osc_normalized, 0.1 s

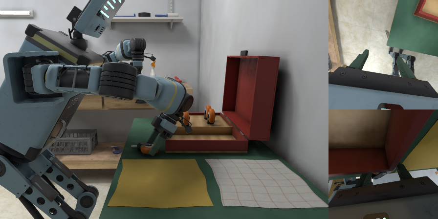R 438 -235 817, -54 -16 -83, 27 -96 1, 63. L 357 358 999, 0 0 -100, 0 -100 0, 79. Base. Camera 471 -1185 1150, 2 98 -19, 100 -2 0

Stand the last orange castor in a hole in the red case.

[0.000, 0.000, 0.032, 0.000, 0.000, 0.000, 0.05, 0.000, 0.000, 0.000, 0.000, 0.000, 0.000, -0.44, 0.000, 0.000, 0.000]
